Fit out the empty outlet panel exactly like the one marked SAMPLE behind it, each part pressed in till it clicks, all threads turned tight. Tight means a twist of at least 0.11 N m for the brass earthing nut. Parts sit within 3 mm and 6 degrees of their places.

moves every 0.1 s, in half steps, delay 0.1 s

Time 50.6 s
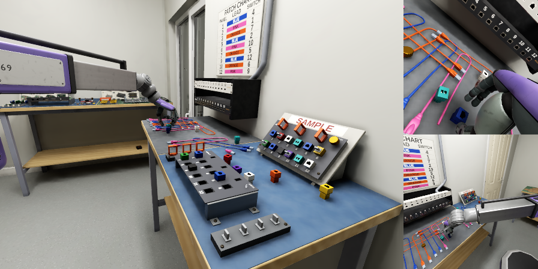C518 R458561488500600500595500531036t515522622i524573623m506573623r492531579l482532571e426509451

R503520499t500505500i500495500m500496500
R501518498t500504500i500495500m500496500
Rt500504500i500495500m500496500
Rt500504500i500495500m500496500
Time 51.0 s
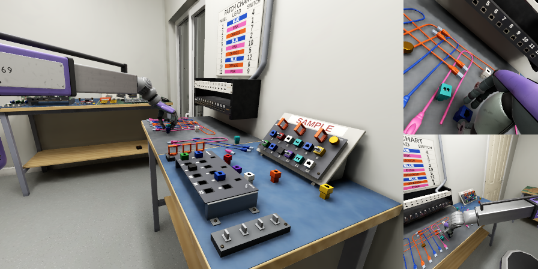C518 R458565488500600500595500530024t515528622i524566623m506568623r492531579l482532571e426512451

Rt500504500i500495499m500496500
R501498498t500504500i500495499m500496500
Rt500504500i500496499m500496500
R501496498t500499500i500502501m500496501
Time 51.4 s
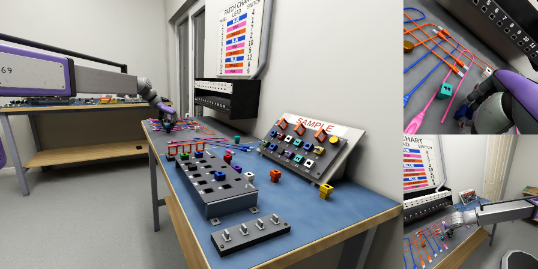C518 R458565488500600500595500530017t515531622i524562622m506563623r492531579l482532571e427512452

R499478497t500504499i499502501m500499500
R500458496500498500500t501511496i499498499m500497498r500499497l501500498
R505438483499492497500t502518493i499493498m500494496r500499496l501499496
R510430463499482497500t501518493i499491498m500491496r500499496l502499496
